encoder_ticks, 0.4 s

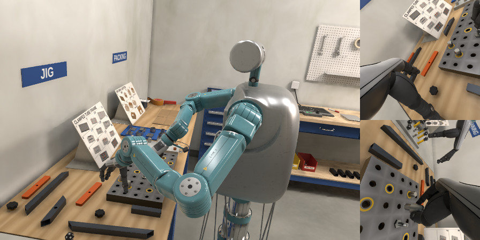R joints 76 14 -104 105 26 -63 40, 430 45 132, 37 -20 -91, 46 89 -1, 9, tips 16 29 124, 16 63 125, 7 45 64. L joints 24 56 -26 113 51 -65 16, 462 300 167, 0 0 -100, -94 34 0, 96, tips 15 12 123, 21 -106 124, 4 -106 125. Torso joints 430. Base. Camera 11 1108 733, 25 -92 -30, -95 -29 10
2909,2205,868,3244,2338,1335,2504,9,16,29,124,16,63,125,7,45,64,2322,2689,1750,3337,2629,1309,2226,96,15,12,123,21,-106,124,4,-106,125,430,0,0,2048

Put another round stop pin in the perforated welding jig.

2906,2131,794,3270,2188,1290,2476,0,16,39,121,17,54,123,7,45,64,2322,2690,1751,3338,2630,1309,2227,96,15,12,123,21,-106,124,4,-106,125,429,0,0,2048
